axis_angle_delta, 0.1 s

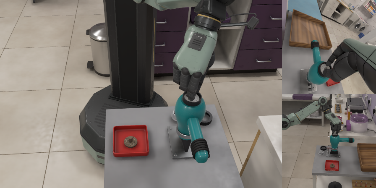R 566 435 227, 0 0 -100, 97 -24 0, 3, tips 19 39 148, 22 70 150, 8 53 78, -14 50 69. Base. Camera 1144 485 747, -69 -23 -68, -32 95 0

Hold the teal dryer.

gripper: 1.0; thumb: 0.0 -0.4 0.0; index: -0.1 0.6 0.0; middle: 0.0 -0.1 0.6; ring: 0.0 -0.1 0.6
base: 0.0 0.0 0.0
